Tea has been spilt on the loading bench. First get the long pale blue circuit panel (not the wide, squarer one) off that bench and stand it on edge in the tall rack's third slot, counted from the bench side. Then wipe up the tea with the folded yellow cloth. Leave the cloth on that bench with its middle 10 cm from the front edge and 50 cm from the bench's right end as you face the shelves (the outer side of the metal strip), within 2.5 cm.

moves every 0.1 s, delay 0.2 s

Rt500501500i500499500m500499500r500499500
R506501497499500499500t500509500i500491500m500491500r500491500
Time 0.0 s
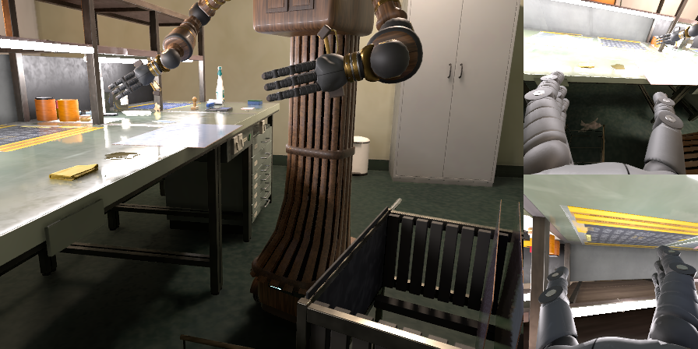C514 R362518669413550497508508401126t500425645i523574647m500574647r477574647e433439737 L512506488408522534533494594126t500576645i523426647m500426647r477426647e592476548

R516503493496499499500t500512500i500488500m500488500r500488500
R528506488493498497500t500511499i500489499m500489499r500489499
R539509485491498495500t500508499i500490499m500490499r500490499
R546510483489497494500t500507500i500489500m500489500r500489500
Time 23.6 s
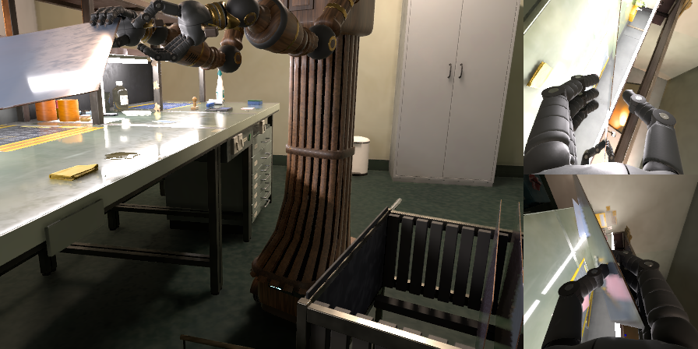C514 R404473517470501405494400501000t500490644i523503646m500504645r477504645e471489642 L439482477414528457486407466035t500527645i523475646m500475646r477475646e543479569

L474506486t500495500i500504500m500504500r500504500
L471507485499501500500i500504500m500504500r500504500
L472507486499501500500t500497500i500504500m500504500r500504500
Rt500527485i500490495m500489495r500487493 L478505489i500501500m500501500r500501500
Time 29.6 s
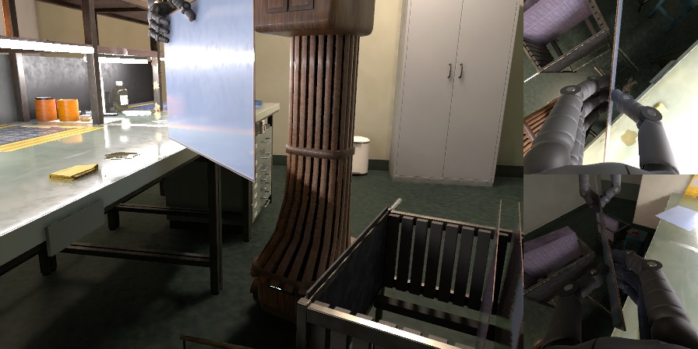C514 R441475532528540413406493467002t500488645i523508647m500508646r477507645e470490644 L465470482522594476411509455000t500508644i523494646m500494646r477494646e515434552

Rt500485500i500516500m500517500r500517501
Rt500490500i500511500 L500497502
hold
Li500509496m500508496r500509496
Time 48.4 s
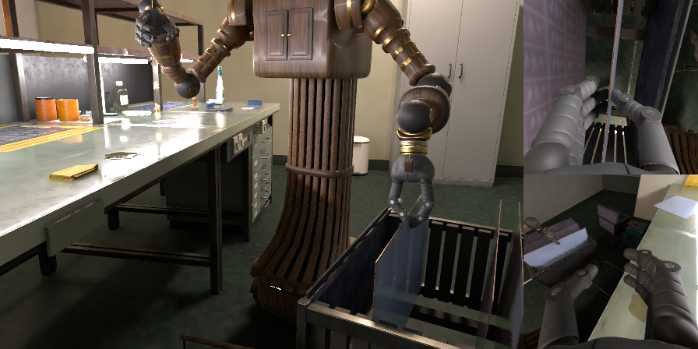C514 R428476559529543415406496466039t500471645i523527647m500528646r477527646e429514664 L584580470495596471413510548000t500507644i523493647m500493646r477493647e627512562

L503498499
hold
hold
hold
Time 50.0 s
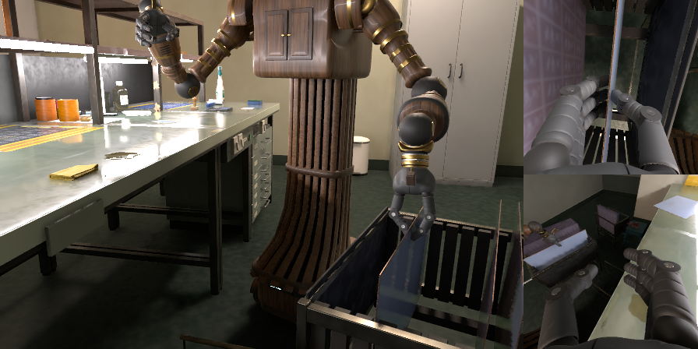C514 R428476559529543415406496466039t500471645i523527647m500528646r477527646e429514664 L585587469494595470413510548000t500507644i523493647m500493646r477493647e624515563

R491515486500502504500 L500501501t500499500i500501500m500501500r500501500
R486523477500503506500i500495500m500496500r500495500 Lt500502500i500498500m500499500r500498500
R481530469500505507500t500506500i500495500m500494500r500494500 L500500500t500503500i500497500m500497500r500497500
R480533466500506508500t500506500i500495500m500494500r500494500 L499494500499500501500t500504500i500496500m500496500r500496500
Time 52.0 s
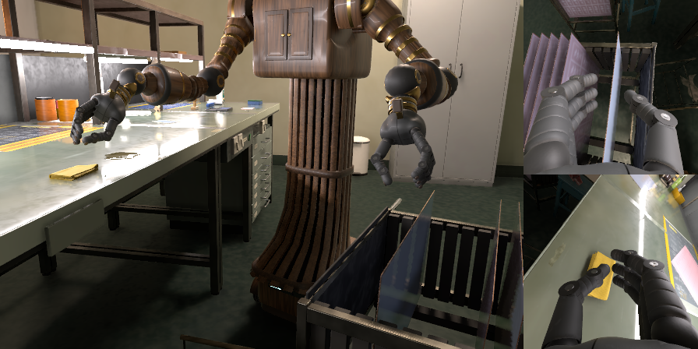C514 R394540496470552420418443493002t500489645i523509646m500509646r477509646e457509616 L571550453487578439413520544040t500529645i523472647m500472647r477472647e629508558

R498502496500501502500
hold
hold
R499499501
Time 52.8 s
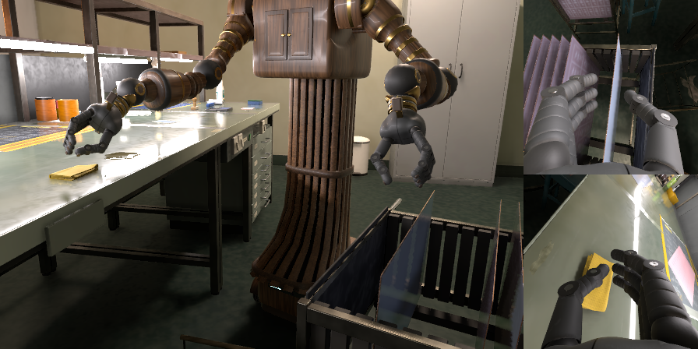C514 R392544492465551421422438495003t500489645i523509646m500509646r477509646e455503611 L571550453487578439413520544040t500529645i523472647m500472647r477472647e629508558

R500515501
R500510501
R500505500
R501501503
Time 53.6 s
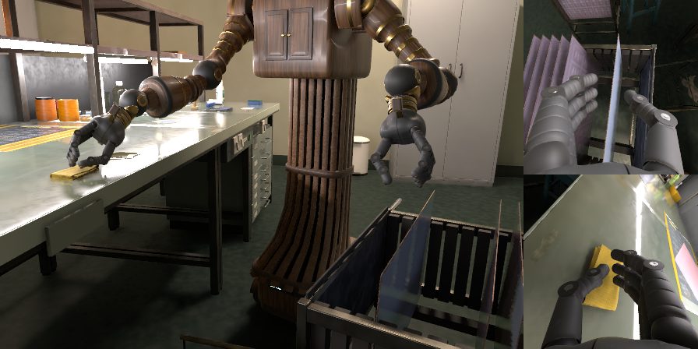C514 R393551494465551421422438495003t500489645i523509646m500509646r477509646e455503612 L571550453487578439413520544040t500529645i523472647m500472647r477472647e629508558

R518502545503501499500
R519501548503500499500
R518502547503500499500
R517502543502501499500
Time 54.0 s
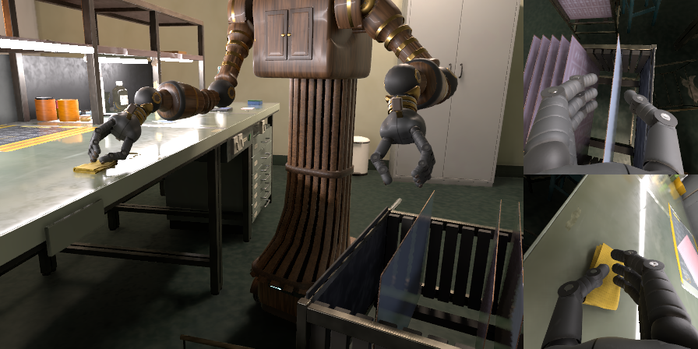C514 R401552514466555424420440492003t500489645i523509646m500509646r477509646e468523630 L571550453487578439413520544040t500529645i523472647m500472647r477472647e629508558

R513502536502501499500
R506502529
R493502522501501500500
R480503518500502500500
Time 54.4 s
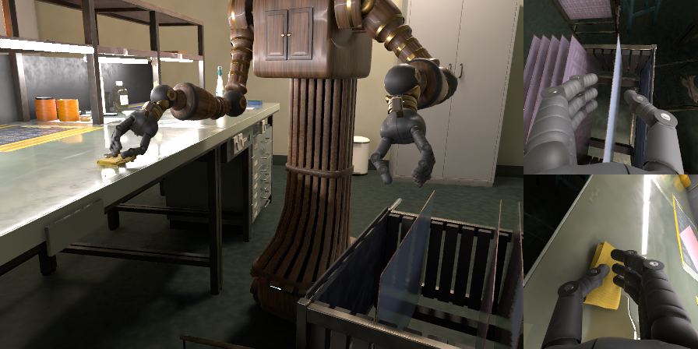C514 R406553529466558426420441492003t500489645i523509646m500509646r477510646e475529641 L571550453487578439413520544040t500529645i523472647m500472647r477472647e629508558

R468503517500503500500
R464502517500504500500
R469502516t500499500
R483502513500502500500
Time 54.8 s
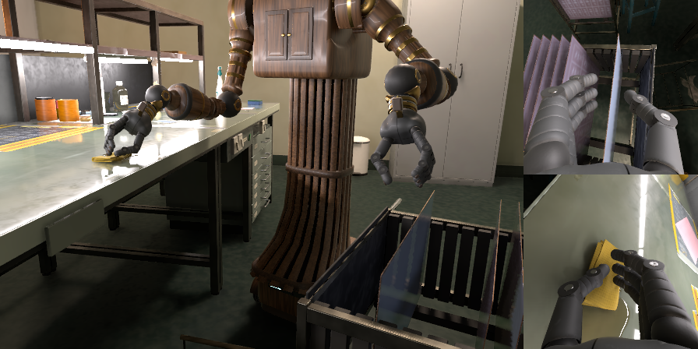C514 R396553537463558427420441494003t500489645i523509646m500509646r477509646e470531648 L571550453487578439413520544040t500529645i523472647m500472647r477472647e629508558

R504502509r500500501
R523502506501499499500
R536503504501497499500t500498501
R540502503501497500500
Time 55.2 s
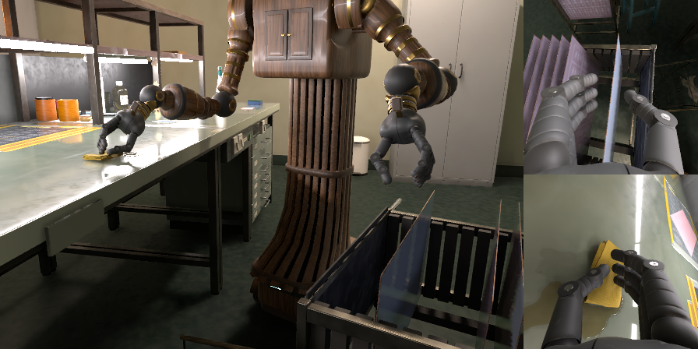C514 R393554542461558428419441496002t500490644i523509646m500509646r477511647e465531652 L571550453487578439413520544040t500529645i523472647m500472647r477472647e629508558

R536502504501498499500r500498499
R523503507t500497501r500497498
R502503510
R483503514500502500500r500496498
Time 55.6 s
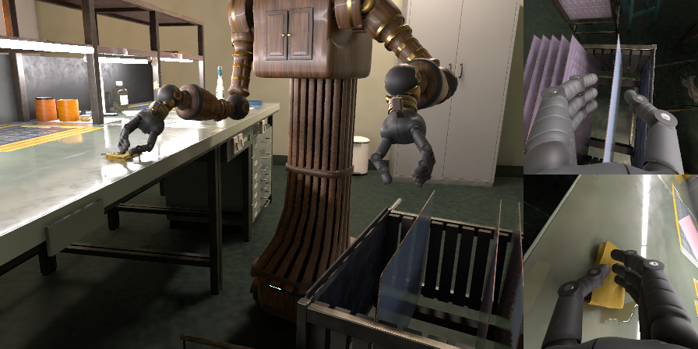C514 R408554544464559427419442493002t500490644i523509646m500509646r477512648e477534655 L572550453487578439413520544040t500529645i523472647m500472647r477472647e629508558

R469504517500503500500t500496502
R465504519500504499500
R469504518501503499500
R482504514501502500500
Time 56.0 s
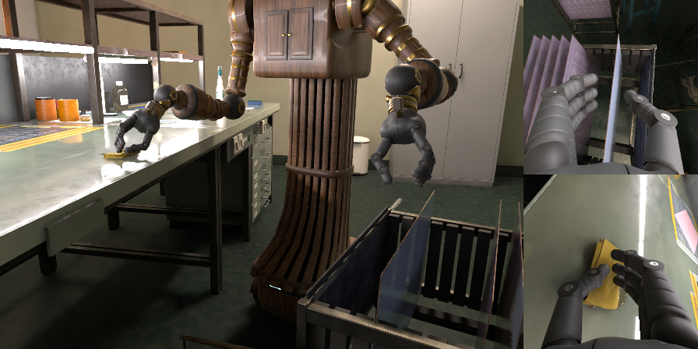C514 R399554550462558428419441495003t500489645i523509646m500509646r477509646e473534660 L572550453487578439413520544040t500529645i523472647m500472647r477472647e629508558

R503504510r500499500
R522504506501499499500
R536504504501497499500r500499500
R541504503501497499500
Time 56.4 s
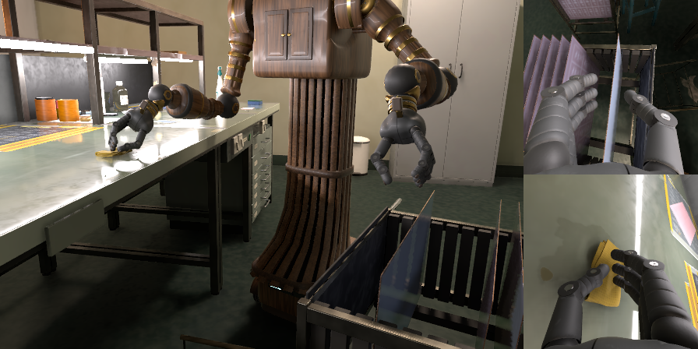C514 R396554556460558429419441497003t500489645i523509646m500509646r477510646e467534666 L571550453487578439413520544040t500529645i523472647m500472647r477472647e629508558

R536503505501498499500r500497500
R526503510501498499500t500495501
R516503519502499499500r500496499
R509504528502501499500
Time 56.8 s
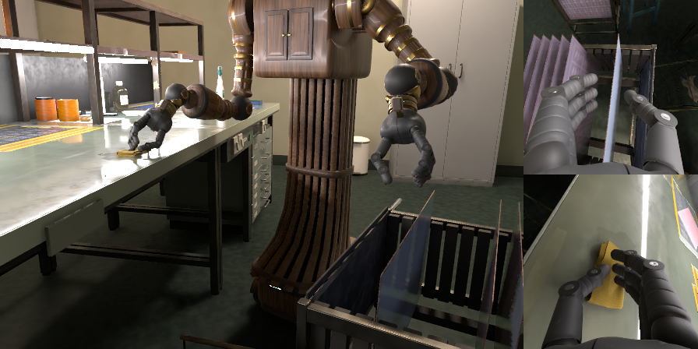C514 R411554558463559428419442494002t500490645i523509646m500509646r477511647e480536668 L572550453487578439413520544040t500529645i523472647m500472647r477472647e629508558

R507504537501502499500t500495502r500495498
R508504541501502499500t500495502
R507504541501502499500
R506504537501502499500t500495502r500495498
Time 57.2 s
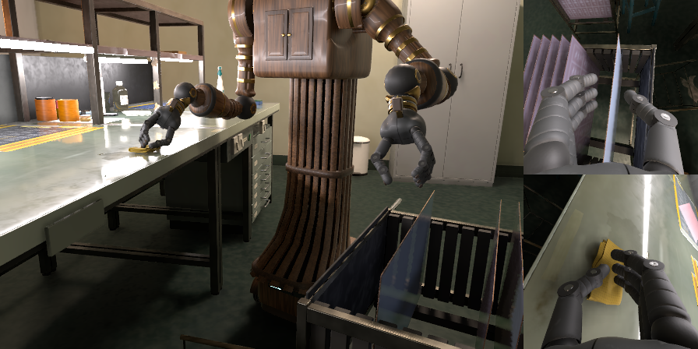C514 R415554573462561430419442494003t500489645i523509646m500509646r477511647e484536684 L571550453487578439413520544040t500529645i523472647m500472647r477472647e629508558

R505504528501502499500
R503504518
R502504509
hold
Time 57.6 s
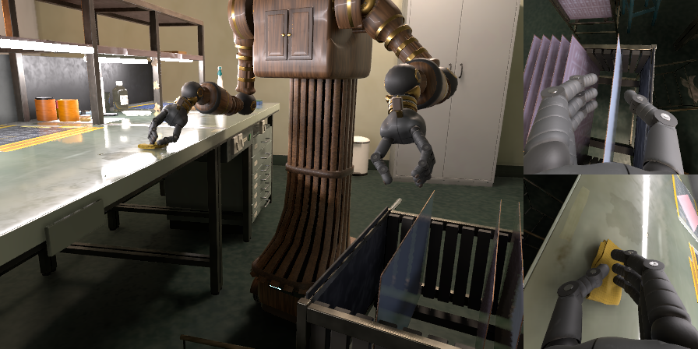C514 R417554585461561431418443496003t500489645i523509646m500509646r477509646e483533698 L571550453487578439413520544040t500529645i523472647m500472647r477472647e629508558

hold
R499504501
R494504497501501499500
R486504492
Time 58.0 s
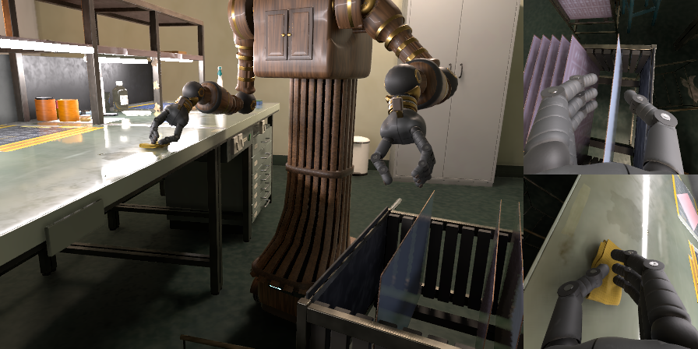C514 R418554585461561431418443496003t500489645i523509646m500509646r477509646e483533699 L571550453487578439413520544040t500529645i523472647m500472647r477472647e629508558

R476504484501502499500
R467504478500502499500r500498500
R462504474r500500501
R461504472499501500500r500501501
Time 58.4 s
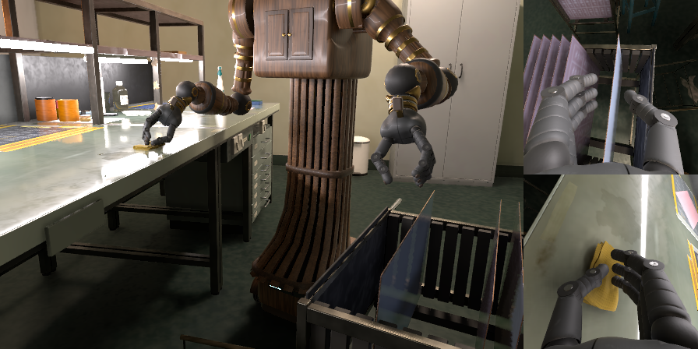C514 R408554579460561432418443497004t500488645i523509646m500509646r477506645e475534691 L572550453487578439413520544040t500529645i523472647m500472647r477472647e629508558

R464504472r500502501
R469504473499501500500t500497501r500502501
R474503475r500502501
R479503476499500501500r500502501
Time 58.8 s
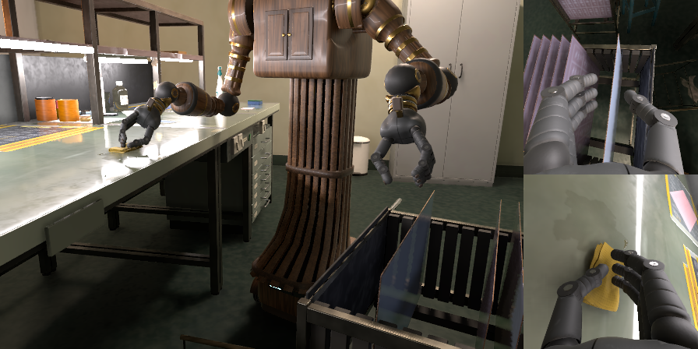C514 R395554569459561432418443499004t500488645i523509646m500509646r477507646e466533681 L572550453487578439413520544040t500529645i523472647m500472647r477472647e629508558

R484503477t500498501r500502501
R487503477
R491503479r500501501
R495503482499499500500
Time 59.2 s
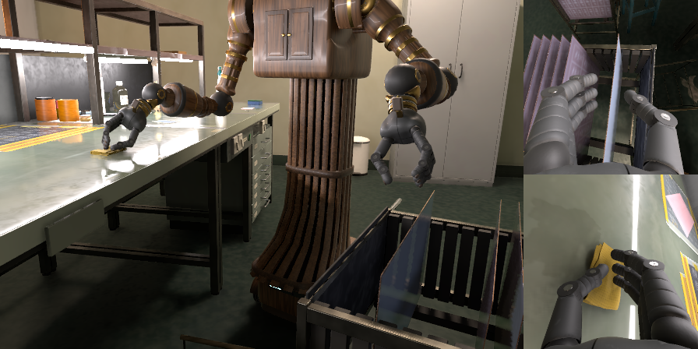C514 R386554560458559431418442499004t500488645i523509646m500509646r477510647e460532670 L571550453487578439413520544040t500529645i523472647m500472647r477472647e629508558

R503503487
R512503493500499500500
R523503503501498500500
R532503512501498499500t500497501
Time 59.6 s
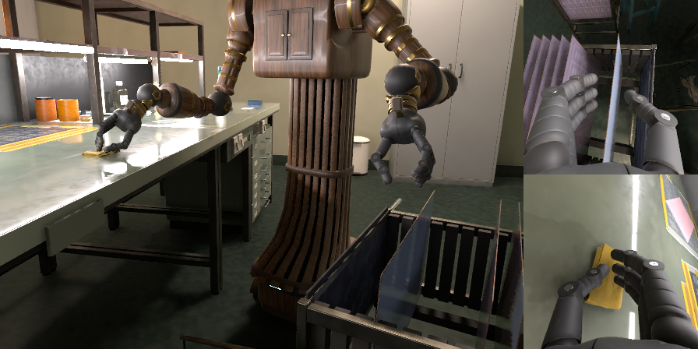C514 R386554553459559430419442499003t500489645i523509646m500509646r477511647e459531663 L571550453487578439413520544040t500529645i523472647m500472647r477472647e629508558

R537503522501499498500r500498499
R539503530502499499500
R537504536502499499500r500497498
R534504539r500496498
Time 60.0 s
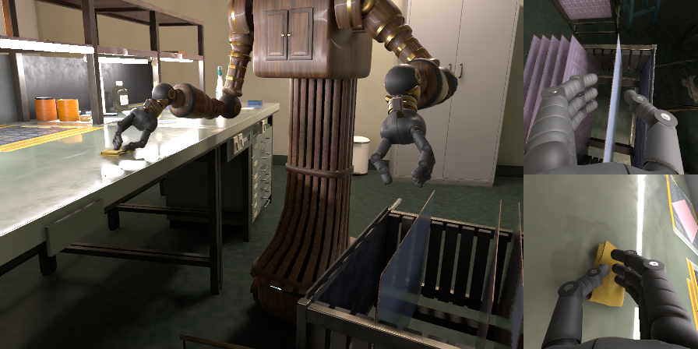C514 R401554562461560430418442496002t500489645i523509646m500509646r477512648e472535672 L571550453487578439413520544040t500529645i523472647m500472647r477472647e629508558

R529504540501500498500t500496501
R524504539501501499500
R517504533501501499500r500496499
R511504525501501499500
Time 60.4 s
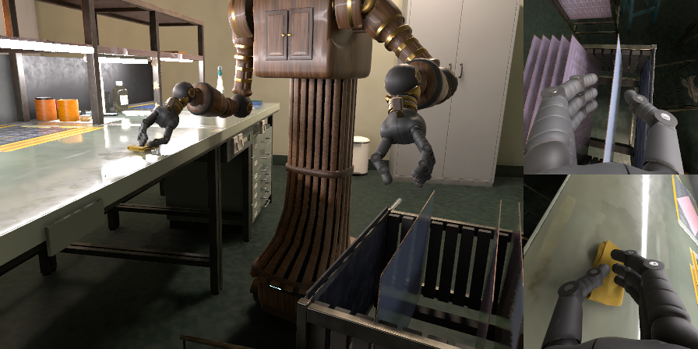C514 R413554576462561431418443496002t500490645i523509646m500509646r477511647e479535685 L571550453487578439413520544040t500529645i523472647m500472647r477472647e629508558

R506504516t500495501r500495498
R503504509
Rt500495502
Rr500495499
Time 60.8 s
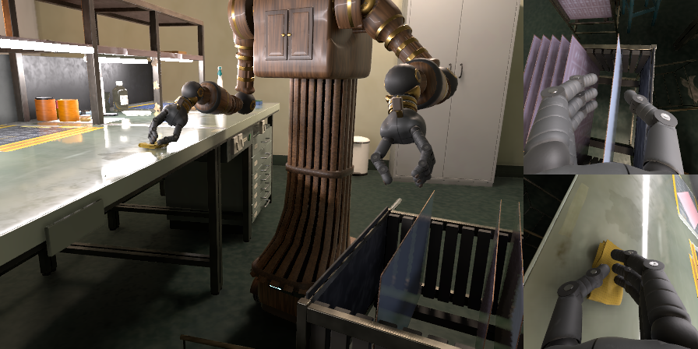C514 R417554585461561431418443496002t500489644i523509646m500509646r477511647e482533698 L571550453487578439413520544040t500529645i523472647m500472647r477472647e629508558

hold
Rt500495502
R500503501t500492502i500503500m500503500r500498498
R497488495496500502500t500482501i500512500m500512500r500508498
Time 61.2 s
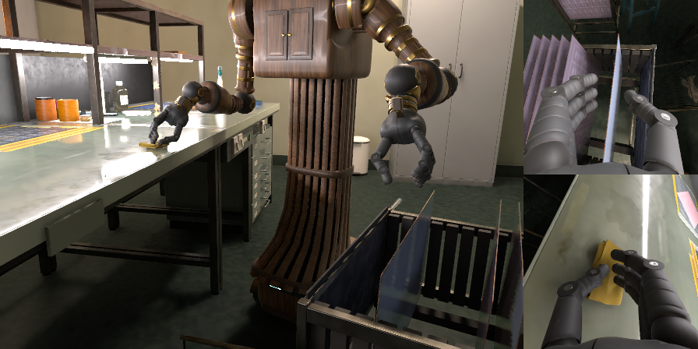C514 R417554586461561431418443496003t500489645i523509646m500509646r477510647e482532699 L571550453487578439413520544040t500529645i523472647m500472647r477472647e629508558

R493470488490500506500t500476501i500515500m500515500r500514499
R490459484486500508500t500479499m500512500r500515500
R491459484486500507500t500495499r500509501
R494468488489500505500t500503499
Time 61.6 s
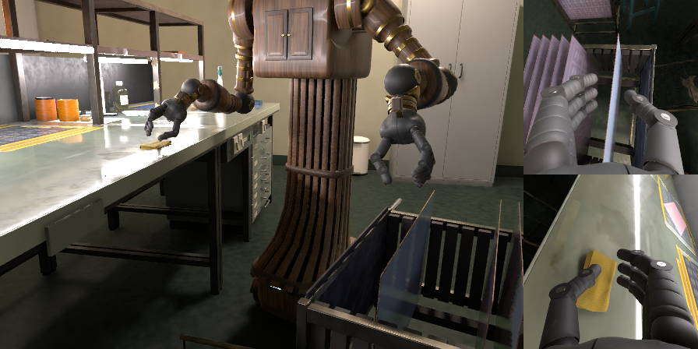C514 R415545583458552426421439502030t500473646i523520646m500520647r477519645e481532699 L571550453487578439413520544040t500529645i523472647m500472647r477472647e629508558

R496479492493500504500t500506500r500501501
R497489496
hold
hold
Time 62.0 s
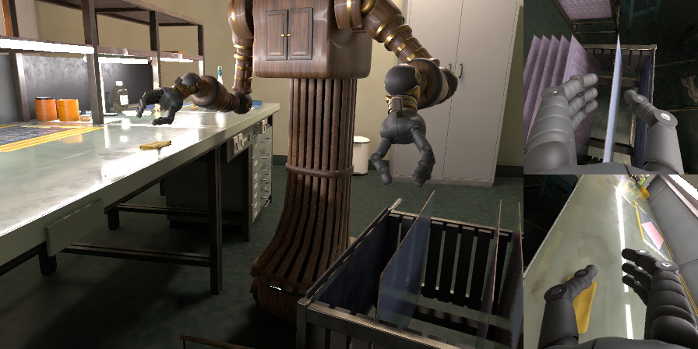C514 R412533578455539420426434510035t500472645i523525646m500524647r477525646e479533697 L571550453487578439413520544040t500529645i523472647m500472647r477472647e629508558

Rt500501500
hold
hold
R501500500
